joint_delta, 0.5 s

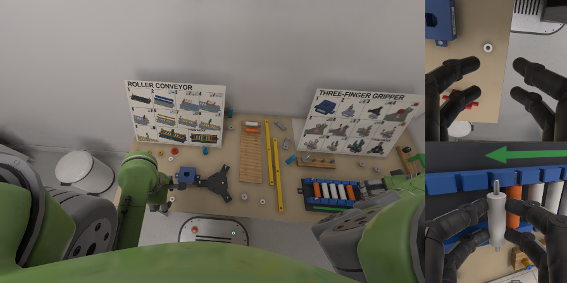R joints 64 23 33 34 137 137 -24, 310 -591 71, 0 33 -94, 0 94 33, 14, tips 19 -14 147, 18 16 146, -18 16 146, -18 -14 146. L joints -7 -63 49 128 63 -152 74, 216 179 161, 0 0 -100, -100 -6 0, 33, tips 18 25 146, 18 -25 147, -18 -25 147, -18 25 147. Torso joints 762. Base. Camera 96 3 810, 47 4 -88, 8 -100 0

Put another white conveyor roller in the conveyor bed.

R502506465512530457524486t500516493i500477489m500478490r500522490 L498500500500500500501499t500500499i500500499m500500499r500500499 B500500500
